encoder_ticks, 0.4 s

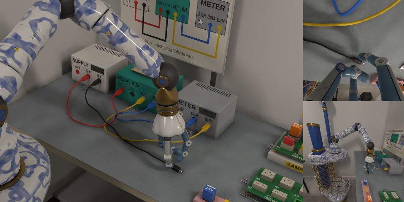R joints -13 59 -57 105 57 46 26, 464 -257 26, -1 -17 -98, -10 -98 17, 33, tips 0 27 108, 20 11 147, -20 11 147. Torso joints 530. Base. Camera -469 -754 863, 72 45 -53, 55 -83 6
1896,2720,1394,3241,2699,2566,2342,33,0,27,108,20,11,147,-20,11,147,530,0,0,2048

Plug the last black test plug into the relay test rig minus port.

1907,2724,1411,3248,2711,2547,2322,33,0,27,108,21,12,146,-20,11,147,530,0,0,2048
